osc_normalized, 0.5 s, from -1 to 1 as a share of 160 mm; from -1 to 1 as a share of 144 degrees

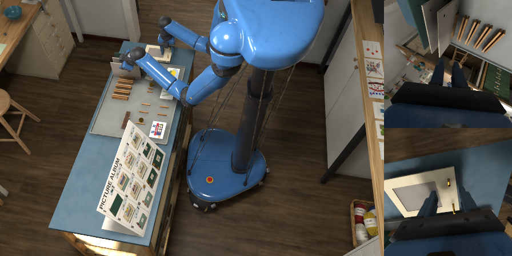R 385 -389 31, -1 0 -100, -100 8 0, 53. L 588 -128 188, 52 -39 -76, 15 92 -37, 22. Base. Camera 155 1089 1510, 3 -54 -84, -100 -6 1

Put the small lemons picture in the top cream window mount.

[0.001, 0.000, 0.173, 0.000, 0.000, -0.003, -0.83, 0.000, 0.000, 0.000, 0.000, 0.000, 0.000, 0.53, 0.000, 0.000, 0.000]
